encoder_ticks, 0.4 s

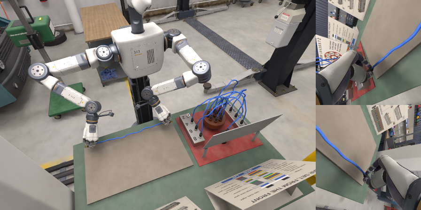R joints 55 92 -90 132 16 -67 63, 387 -463 57, -4 -46 -89, 100 -9 0, 3, tips 15 32 124, 16 56 126, 6 44 64, -10 41 58, -22 41 52. L joints 84 3 -112 110 46 -106 97, 428 -1 57, 4 46 -88, -100 9 0, 1, tips 15 -36 124, 19 -60 126, 6 -44 64, -10 -42 57, -21 -41 52. Torso joints 789. Base. Camera 1010 -290 902, -63 26 -73, 41 91 -4
2672,3093,1029,3548,2232,1285,2769,3,15,32,124,16,56,126,6,44,64,-10,41,58,-22,41,52,2998,2078,773,3299,2570,847,3152,1,15,-36,124,19,-60,126,6,-44,64,-10,-42,57,-21,-41,52,789,0,0,2048

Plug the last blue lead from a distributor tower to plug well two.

2718,3152,1087,3579,2422,1407,2749,0,16,42,121,18,43,121,6,45,63,-10,43,56,-22,42,51,3034,2268,825,3451,2536,971,3179,1,17,-47,120,18,-44,121,6,-45,63,-10,-42,56,-21,-42,51,788,0,0,2048
